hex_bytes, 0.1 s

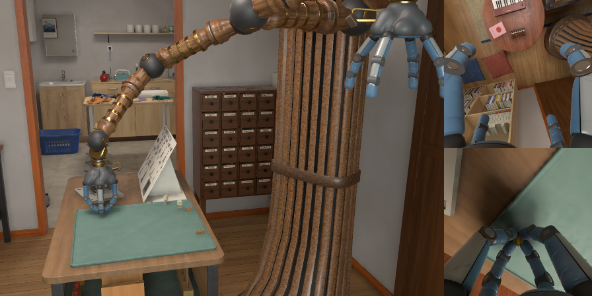R -486 691 1676, -1 100 0, 24 0 -97, 15, tips 0 -16 179, 16 0 178, 0 19 179, -19 0 178. L 392 114 1006, 0 100 0, -72 0 70, 195, tips 0 110 179, 110 0 179, 0 -110 179, -110 0 179. Base. Camera 721, 0 25 97, 100 -1 0

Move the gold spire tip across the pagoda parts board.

800800800800800800E5E8007E880480D80080380180C804800800800800800800800800800000800800800800800800800800800800800800800800800
